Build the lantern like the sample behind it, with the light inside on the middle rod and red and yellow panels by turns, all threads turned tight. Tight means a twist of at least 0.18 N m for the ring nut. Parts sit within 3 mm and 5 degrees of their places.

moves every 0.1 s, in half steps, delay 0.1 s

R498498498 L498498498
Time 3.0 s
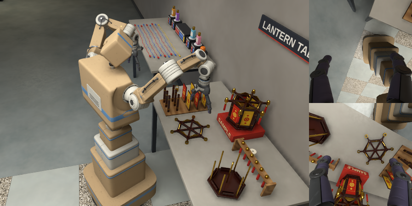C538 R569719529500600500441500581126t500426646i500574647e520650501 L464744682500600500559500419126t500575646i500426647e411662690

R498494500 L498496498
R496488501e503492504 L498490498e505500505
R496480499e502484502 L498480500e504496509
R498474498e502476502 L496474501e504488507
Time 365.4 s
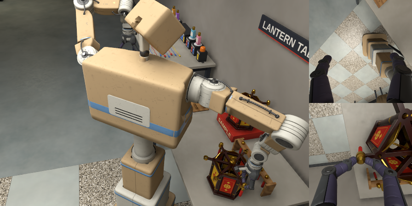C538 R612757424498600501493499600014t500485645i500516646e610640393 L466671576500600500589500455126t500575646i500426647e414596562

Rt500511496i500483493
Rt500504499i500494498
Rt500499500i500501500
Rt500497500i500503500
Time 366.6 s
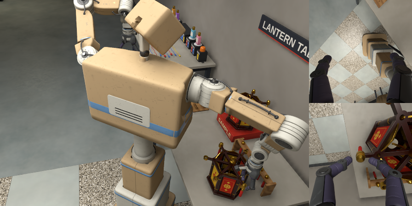C538 R612754424498600501493499600036t500473646i500526647e609639392 L466671576500600500589500455126t500575646i500426647e414596562

R542462526500470498500
R566484541500464498500
R580502553500462500500
R590508559500462500500
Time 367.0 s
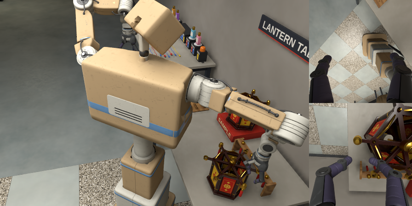C538 R623748430498600501472499596037t500473646i500526647e611636394 L466671576500600500589500455126t500575646i500426647e415596562

R587510555500462498500
R582512552499462496500
R578516551499462496500
R566526543500462498500
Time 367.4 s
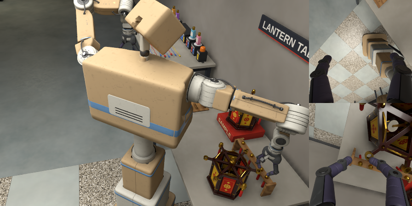C538 R642752442498600500446499584037t500473646i500526647e620640409 L466671576500600500589500455126t500575646i500426647e414596562

R556540535500462498500
R545556529502462498500
R531564520501464496500
R519566510499466496500
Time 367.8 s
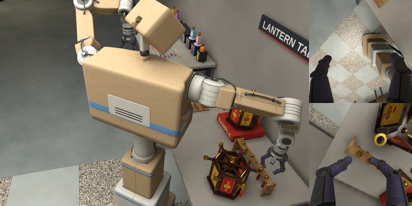C538 R653762449498600500425499567037t500473646i500526647e625646427 L466671576500600500589500455126t500575646i500426647e414596562

R507564505500472498500
R500552500502484498500
R498540498502494498500
R498520498
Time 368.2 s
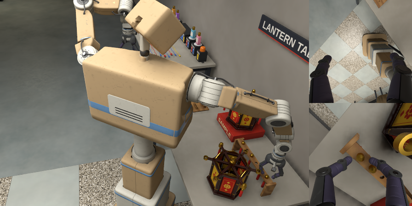C538 R655775450499600500415499553037t500473646i500526647e623657437 L466671576500600500589500455126t500575646i500426647e414596562

R498504498
hold
hold
R498500498
R498502500t500505500i500495500
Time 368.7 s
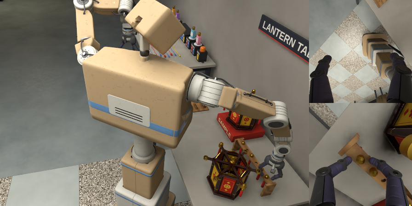C538 R655777450500600500415500553037t500473646i500526647e623660439 L466671576500600500589500455126t500575646i500426647e414596562

R498502500
Rt500505500i500495500
Rt500505500i500495500
Rt500505500i500495500
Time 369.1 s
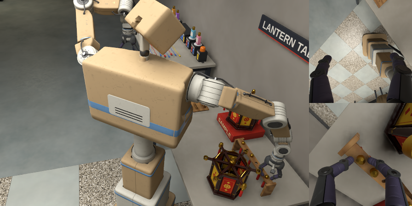C538 R655777451500600500415500553028t500478646i500523647e622661439 L466671576500600500589500455126t500575646i500426647e414596562

Rt500505500i500495500
Rt500505500i500495500
Rt500505500i500495500
Rt500501500i500499500
Rt500506497i500490496
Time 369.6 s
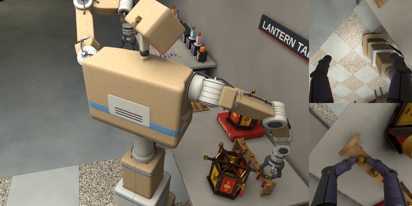C538 R656777451500600500415500553017t500484647i500518647e622661439 L466671576500600500589500455126t500575646i500426647e414596562

Rt500511495i500482493
Rt500515493i500477490
R496492499
R498474498t500515494
